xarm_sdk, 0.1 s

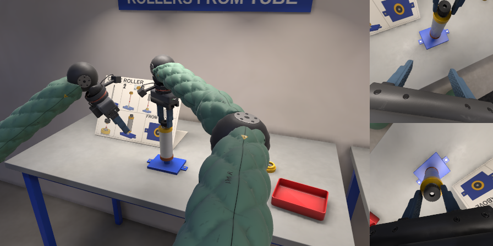R 932 265 194, 0 0 -100, 35 94 0, 41. L 785 352 226, 41 -23 -88, -48 -88 0, 78. Base. Camera 128 -257 633, 80 43 -42, 48 -88 -1
right.set_servo_cartesian([932.2, 264.7, 194.2, -179.9, 0.0, 159.7])
right.set_gripper_position(318)
left.set_servo_cartesian([784.7, 352.1, 226.2, 179.9, -28.0, -28.6])
left.set_gripper_position(603)
base.move(0.0, 0.0, 0.0)

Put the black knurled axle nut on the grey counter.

right.set_servo_cartesian([931.8, 265.2, 193.8, -180.1, 0.0, 131.6])
left.set_servo_cartesian([784.9, 352.0, 226.2, 179.9, -28.0, -28.6])
